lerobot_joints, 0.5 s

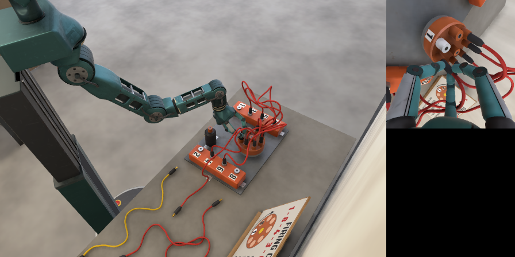R joints 6 29 71 -5 -96 49, 601 -150 148, 40 -61 -68, 38 -57 73, 14, tips 0 -22 152, 10 6 150, -11 6 150. Torso joints 814. Base. Camera 149 -841 1180, 20 61 -77, 91 -40 -8
{"j1.pos": 6.4, "j2.pos": 28.8, "j3.pos": 71.2, "j4.pos": -5.1, "j5.pos": -95.6, "j6.pos": 49.4, "grip.pos": 10, "thumb_x.pos": 0.0, "thumb_y.pos": -22.1, "thumb_z.pos": 152.4, "index_x.pos": 10.0, "index_y.pos": 5.8, "index_z.pos": 149.6, "middle_x.pos": -10.8, "middle_y.pos": 6.2, "middle_z.pos": 149.6, "t1.pos": 813.8, "forward.pos": 0.0, "left.pos": 0.0, "turn_left.pos": 0.0}

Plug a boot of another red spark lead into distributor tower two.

{"j1.pos": 6.4, "j2.pos": 28.4, "j3.pos": 72.4, "j4.pos": -5.5, "j5.pos": -96.3, "j6.pos": 49.4, "grip.pos": 4, "thumb_x.pos": 0.0, "thumb_y.pos": -22.5, "thumb_z.pos": 151.7, "index_x.pos": 12.9, "index_y.pos": 7.7, "index_z.pos": 150.6, "middle_x.pos": -14.7, "middle_y.pos": 8.2, "middle_z.pos": 150.6, "t1.pos": 814.0, "forward.pos": 0.1, "left.pos": 0.0, "turn_left.pos": 0.0}
